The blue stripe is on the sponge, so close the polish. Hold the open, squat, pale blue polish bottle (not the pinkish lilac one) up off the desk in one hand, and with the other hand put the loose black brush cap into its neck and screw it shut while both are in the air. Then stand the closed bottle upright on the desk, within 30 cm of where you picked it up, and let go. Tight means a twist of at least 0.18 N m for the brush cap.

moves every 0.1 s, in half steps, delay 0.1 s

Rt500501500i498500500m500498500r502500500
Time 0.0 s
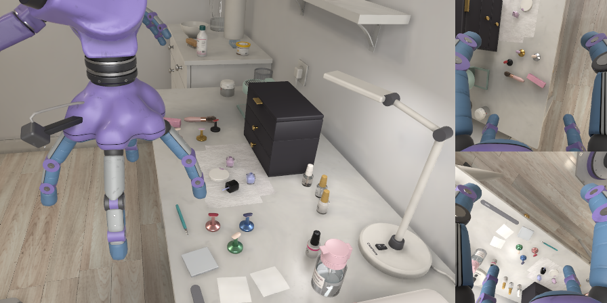C532 R471585358500600500486500599195t500390679i609500679m500609679r391500679 L444580526547585476456499410195t500610679i610500679m500390679r390500679

Rt500506501i491500502m500491502r509500502
Rt500531508i480500505m500480505r520500505
Rt500531508i480500505m500480505r520500505
Rt500531506i480500504m500480504r520500504
Rt500531502i480500503m500480503r520500503
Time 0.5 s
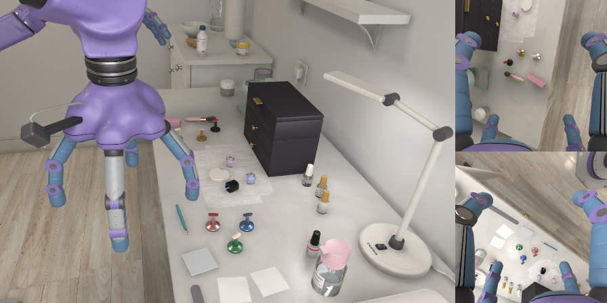C532 R471585358500600500486500599160t500414686i594500683m500594683r406500683 L444580526547585476456499410195t500610679i610500679m500390679r390500679

Rt500531499i483500501m500480501r520500501
Rt500527498i487500500m500480501r520500501
Rt500518496i491500499m500480499r520500499
Rt500514494i493500498m500480498r520500498
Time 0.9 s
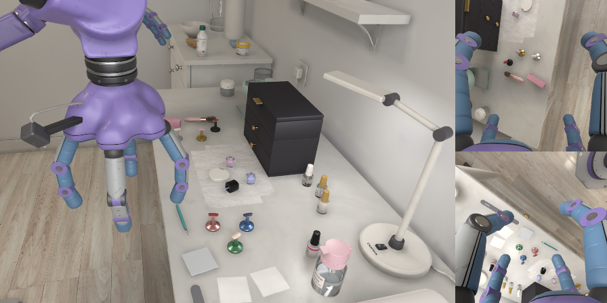C532 R471585358500600500486500599100t500451687i573500685m500571685r429500685 L444580526547585476456499410195t500610679i610500679m500390679r390500679

Rt500511493i493500498m500481497r519500497
Rt500508495i494500498m500481496r519500496
Ri494500498m500482496r519500495
Ri494500498m500485497r518500495
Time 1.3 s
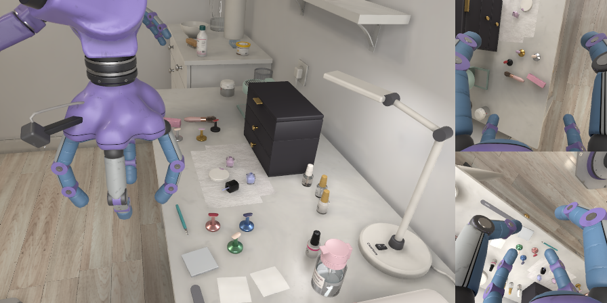C532 R471585358500600500486500599062t500466679i564500683m500548683r452500683 L444580526547585476456499410195t500610679i610500679m500390679r390500679

Ri494500497m500490497r518500493 Li503500499r497500499
Ri494500497r517500492 Li513500495r487500495
Rm500498499r517500492 Li523500489r477500489
Rr516500491 Li530500483r470500483
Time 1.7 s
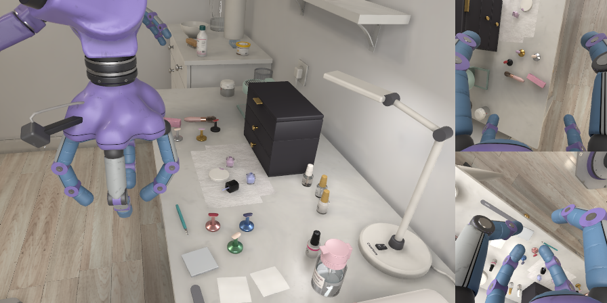C532 R471585358500600500486500599046t500468679i557500680m500533679r474500675 L444580526547585476456499410195t500610679i613500678m500390679r387500678

Rr516500490 Li523500484r477500484
Rr515500489 Li515500489r485500489
Rr514500489 Li508500494r492500494
Rr513500488
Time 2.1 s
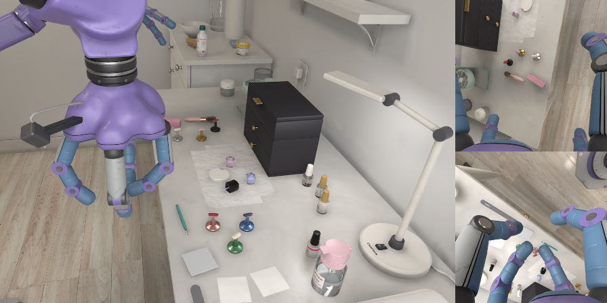C532 R471585358500600500486500599045t500468679i555500679m500533679r493500664 L444580526547585476456499410195t500610679i642500660m500390679r358500660

Rr513500487
R499506521514510500500r512500487
R499514554537526502500r511500486
R504512583556542505500r510500486 Li502500498r498500498
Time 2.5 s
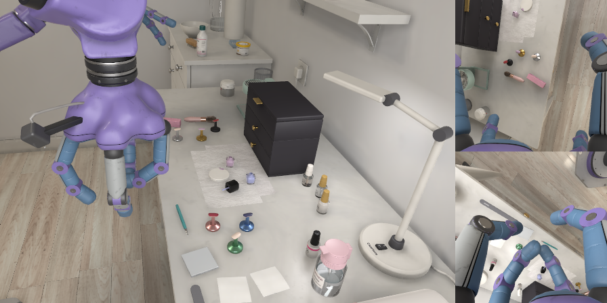C532 R471586360500600504489496599045t500468679i555500679m500533679r508500649 L444580526547585476456499410195t500610679i644500659m500390679r356500659

R514498606567554506500r509500486
R512496605567550509500r508500485
R501514585557534510500r508500485
R492530566549520509500r507500485
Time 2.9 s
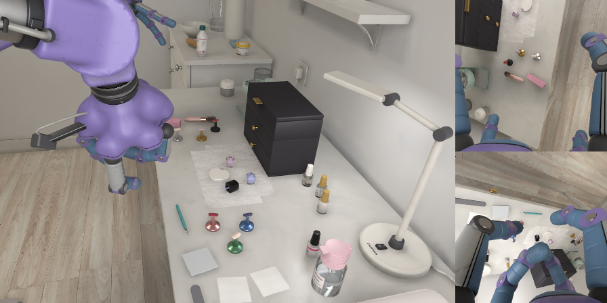C532 R473586381504590544522456587045t500468679i555500679m500533679r520500633 L443580526547585476456499410195t500610679i644500659m500390679r356500659

R489532559544516509500r504500487
R491528556542516508500r502500490
R490524553541518509500
R506504554547528515500r500500497
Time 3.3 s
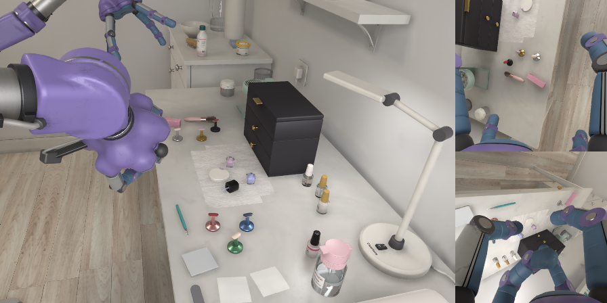C532 R471592395506571570537433565045t500468679i555500679m500533679r526500616 L444580526547585476456499410195t500610679i644500660m500390679r356500660

R535462560557548526500
R553432562562554532500
R550424552555540525500
R534440536539524513500
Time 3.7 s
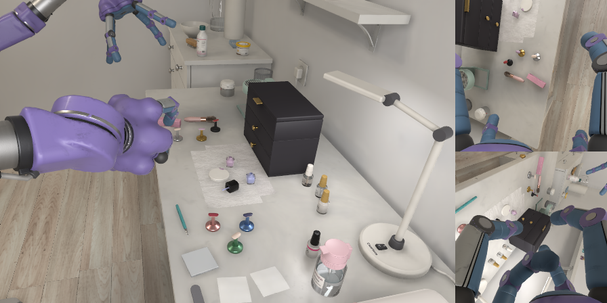C532 R476585408520542588562425522045t500468679i555500679m500533679r526500614 L444580526547585476456499410195t500610679i644500660m500390679r356500660

R517468518520510506500
hold
hold
hold
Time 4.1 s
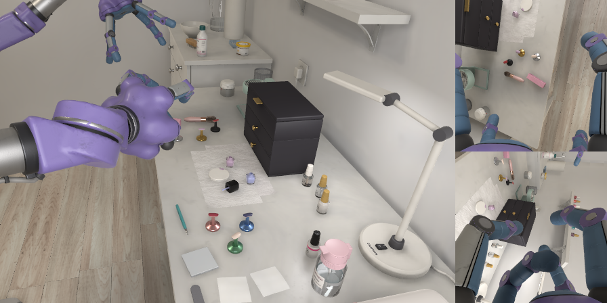C532 R481576413527528592568427502045t500468679i555500679m500533679r526500613 L444580526547585476456499410195t500610679i644500660m500390679r356500660

R524488496508510498500 L501502498498500496500t500489500i502500498m500511500r498500498
R554474489519520500500 L505506496495500490500t500488500m500512500
R592458477532532501500 L508512491490500482500t500489500m500511500
R621450465544542502500 L513514487485500474500t500493500m500511500
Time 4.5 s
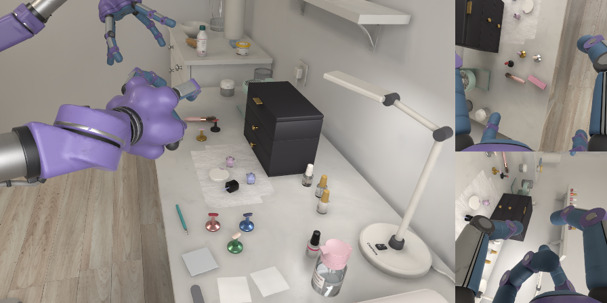C532 R487573411533522592568427493045t500468679i555500679m500533679r526500613 L444580525549583474456498410182t500601679i643500660m500399679r357500660

R636456456551548506500 L514518485484498469500t500495500m500511500
R639468455555550511500 L516518486484498466500t500495500m500511500
R634486459558552517500 L515520483482498465500t500494500m500511500
R628504469559550523500 L517520485480500464500t500493500m500511500
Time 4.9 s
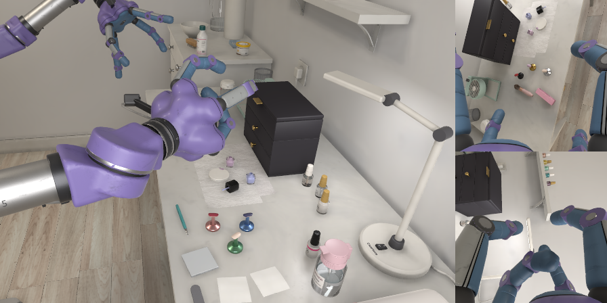C532 R514563403560495580562441449045t500468679i555500679m500533679r526500613 L448583522565568467456498410162t500593679i643500660m500412679r357500660

R615528490558546527500 L515520483480500464500t500492500m500511500
R602544510555542530500 L516518486481500467500t500492500m500511500
R569542518535530524500 L512514489487498475500t500492500m500512500
R537530516514520516500 L507510493492498483500t500492500m500512500
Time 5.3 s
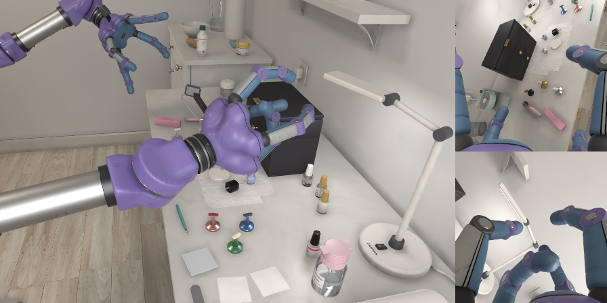C532 R540567398584482551548480415045t500468679i555500679m500533679r526500613 L452586518579545459456497410140t500584679i643500660m500424679r357500660

R522524509503514511500 L504506493492500486500t500492500m500512500
R521524508501514510500 L505508496493500489500t500492500m500512500
R521522508500512507500 L506506494493500489500t500492500m500512500
R516518508500510507500 L505506492495500490500t500489500m500512500
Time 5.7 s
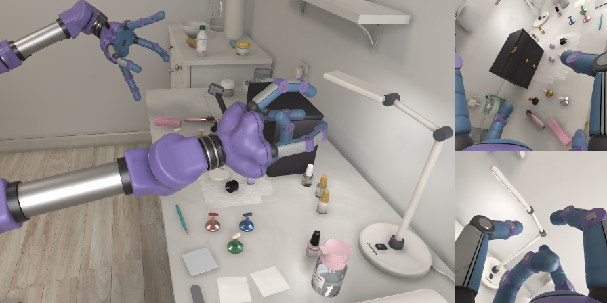C532 R546574401591487540539490409045t500468679i555500679m500533679r526500613 L453588517584534457456497410117t500574679i643500660m500438679r357500660

R514518509500508507500 L505506496495500492500t500489500m500513500
R510516511499506506500 L504504498495500492500t500488500m500513500
R508512510500506504500 L502504497497500493500t500488500m500513500
R506514509500506504500 L502504497497500493500t500487500m500513500
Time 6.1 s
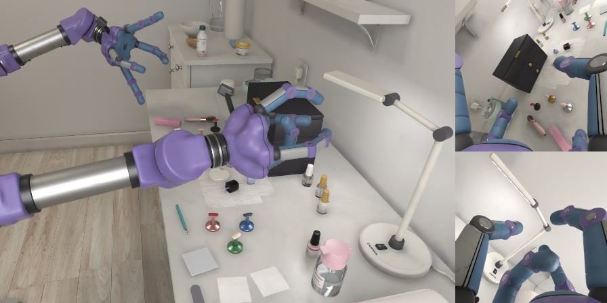C532 R550577402593492535534492406045t500468679i555500679m500533679r526500613 L454588516586527456456496410089t500561679i643500660m500452679r357500660

R506514509500506504500 L504502498497500493500t500487500m500512500
R506514509501506506500 L504504498496500495500t500487500m500506500
R508514510501506506500 L502504497496500495500t500487499m500505499
R508516510500504504500 L502504497497500493500t500487499
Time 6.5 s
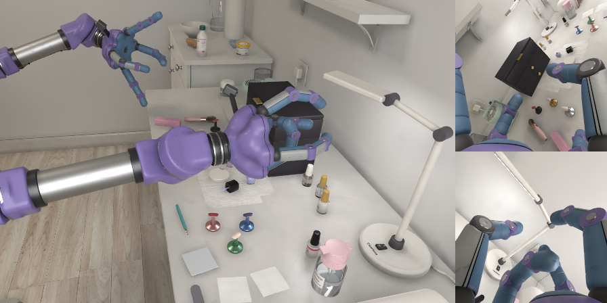C532 R551580404595495531531493405045t500468679i555500679m500533679r526500613 L455589516587522456456496411060t500545679i643500660m500466679r357500660

R506514509500504504500 L504504498497500493500t500494497i502500498m500512495r498500498
R506514509501506506500 L504504498497500493500t500498500i503500497m500501500r497500497
R507514511501506506500 L502504497497500493500t500495498i502500498m500509497r498500498
R508536521501510517500 L506508494495500490500t500484494i499500500m500519490r501500500
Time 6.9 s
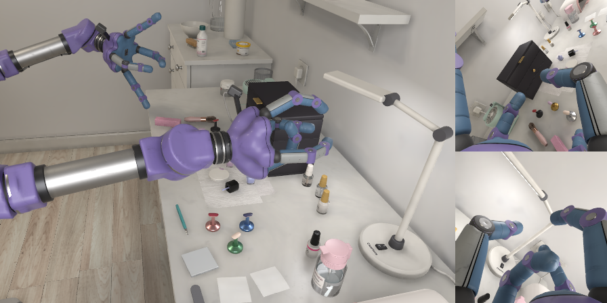C532 R553584406596498528528494404045t500468679i555500679m500533679r526500613 L456589515588517455455496411042t500535677i642500661m500473677r358500661

R507570535503520533500 L509510489490500482500t500498501i504500496m500496501r496500496
R504596550505524545500 L512514489486500477500t500496499i503500498m500505498r497500497
R489606571502522553500 L515516488484500473500t500508505i509500492m500485507r491500492
R468610593499518561500 L518518483483500470500i505500496
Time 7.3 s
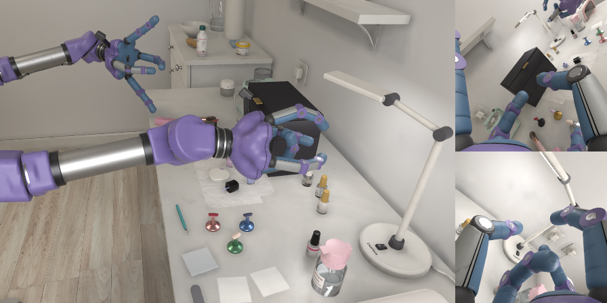C532 R554597412597518517517501401045t500468679i555500679m500533679r526500613 L458591513589504455455496411031t500528677i640500663m500477675r360500663

R444602611497512562500 L519520481482498468500i503500497r495500496
R430586619495506561500 L521520482482498465500r497500497
R416570619493498557500 L520520484482500468500i501500499r499500499
R408552620492494554500 L518518486483500470500i503500497
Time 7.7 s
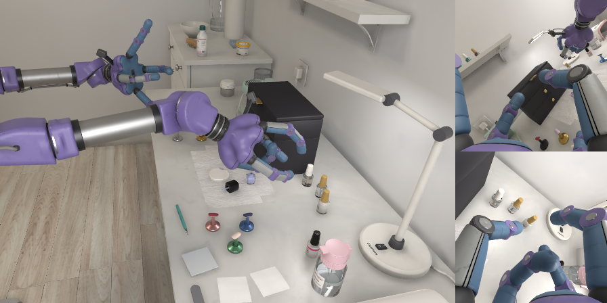C532 R543620433582557507506504400045t500468679i555500679m500533679r526500613 L462594509587477456454495411043t500532679i644500660m500469679r355500658

R417536599491492544500 L513512487486500477500
R438520572493492533500 L510508492492500486500
R464510539494494520500 L504504498497500493500
L501502498499500497500
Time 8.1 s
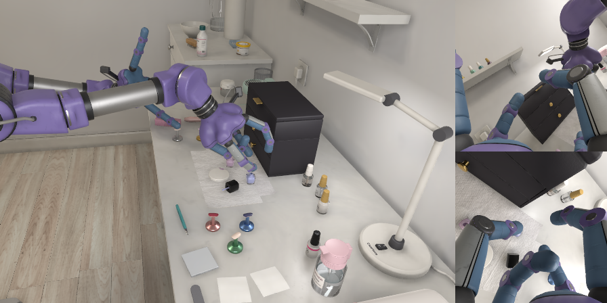C532 R525629455560579507511500401045t500468679i555500679m500533679r526500613 L464596507581458459453494412044t500532679i644500660m500469679r354500657

R498502499
hold
L500500500
hold
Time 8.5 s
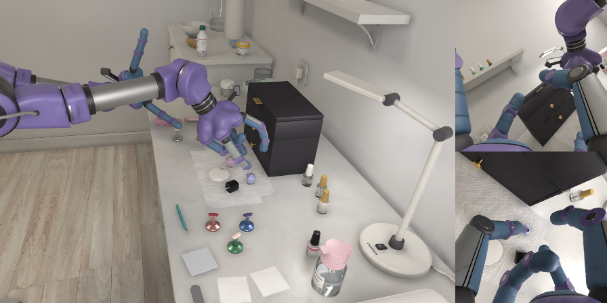C532 R524630456557582506512500401045t500468679i555500679m500533679r526500613 L465596507581457459453495412044t500532679i643500660m500469679r354500657

R503504499
R506514499
R510526499502500501500
R515542498
R517550499
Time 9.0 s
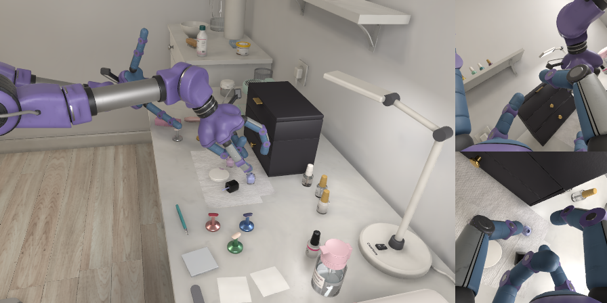C532 R525633456557582507512500401045t500468679i555500679m500533679r526500613 L465596507581457459453495412044t500532679i643500660m500469679r354500657

R514546500
R512534500
R507526500
R504520500
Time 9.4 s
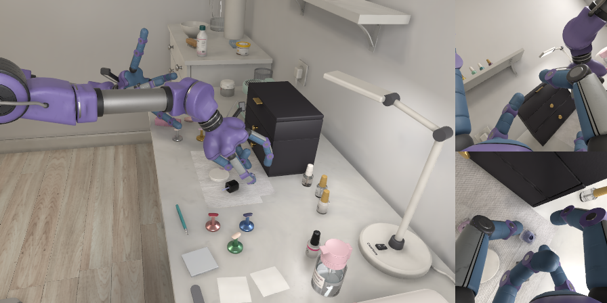C532 R528642456557582507512500401045t500468679i555500679m500533679r526500613 L465597507581457459453495412044t500532679i643500660m500469679r354500657

R503514499
R503508499
hold
hold
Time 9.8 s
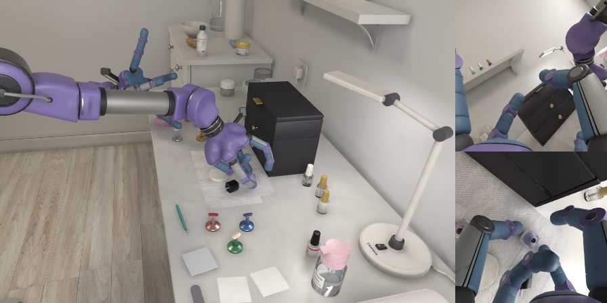C532 R529645456557582507512500401045t500468679i555500679m500533679r526500613 L465597507581457459453495412044t500532679i643500660m500469679r354500657

hold
Rt500512500m500492500
hold
Rm500492500
Rt500504500m500492500
